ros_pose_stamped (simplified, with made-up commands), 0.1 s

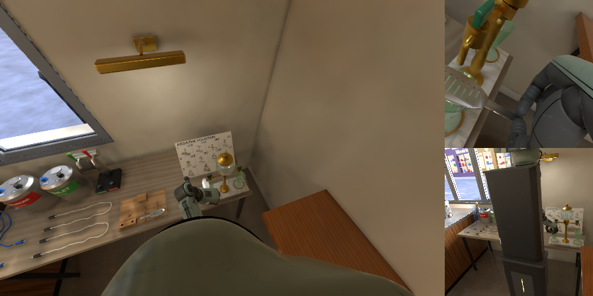R 441 -61 165, 4 4 -100, -8 -100 -4, 0, tips 22 43 129, 25 67 131, 8 53 80, -13 50 70. Base. Head -18 50. Camera 103 -24 1042, 61 -20 -77, -31 -95 0
pose: {position: {x: 0.4415, y: -0.0613, z: 0.1650}, orientation: {x: -0.999, y: 0.038, z: -0.022, w: 0.020}}
gripper: {position: 0.0000}
thumb: {thumb_x: 0.0225, thumb_y: 0.0425, thumb_z: 0.1289}
index: {index_x: 0.0249, index_y: 0.0670, index_z: 0.1309}
middle: {middle_x: 0.0080, middle_y: 0.0533, middle_z: 0.0798}
ring: {ring_x: -0.0134, ring_y: 0.0503, ring_z: 0.0701}
base: {forward: 0.0000, left: 0.0000, turn_left: 0.000}
head: {pan: -0.316, tilt: 0.872}

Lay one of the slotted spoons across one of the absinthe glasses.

pose: {position: {x: 0.4425, y: -0.0673, z: 0.1536}, orientation: {x: -0.999, y: 0.043, z: -0.026, w: 0.019}}
thumb: {thumb_x: 0.0224, thumb_y: 0.0465, thumb_z: 0.1267}
index: {index_x: 0.0255, index_y: 0.0634, index_z: 0.1290}
middle: {middle_x: 0.0080, middle_y: 0.0533, middle_z: 0.0797}
ring: {ring_x: -0.0134, ring_y: 0.0504, ring_z: 0.0700}
base: {forward: -0.0001, left: 0.0000, turn_left: 0.000}
head: {pan: -0.317, tilt: 0.874}
